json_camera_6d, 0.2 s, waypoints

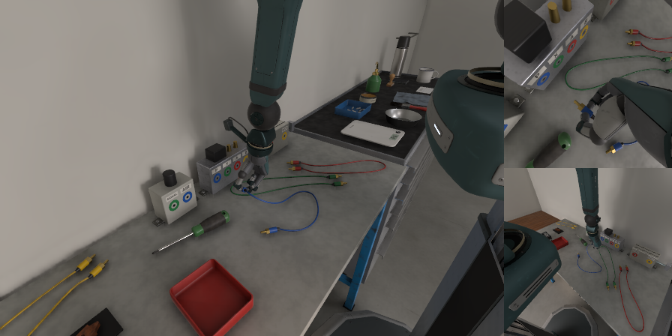R -28 69 733, -50 86 10, 51 19 84, 2, tips 20 34 106, 18 57 108, 7 45 62. Base. Camera 504, -2 -84 -54
{"arm": {"position": [-0.028, 0.069, 0.733], "rotation": [-0.702, -0.469, 0.536, 0.510, 0.194, 0.838], "gripper": 0.002, "thumb": [0.020, 0.034, 0.106], "index": [0.018, 0.057, 0.108], "middle": [0.007, 0.045, 0.062]}, "base": [0.000, 0.000, 0.000]}

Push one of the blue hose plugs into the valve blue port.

{"arm": {"position": [-0.040, 0.066, 0.745], "rotation": [-0.721, -0.497, 0.484, 0.460, 0.179, 0.870], "gripper": 0.000, "thumb": [0.021, 0.044, 0.102], "index": [0.020, 0.047, 0.102], "middle": [0.006, 0.046, 0.062]}, "base": [0.000, 0.000, 0.000]}
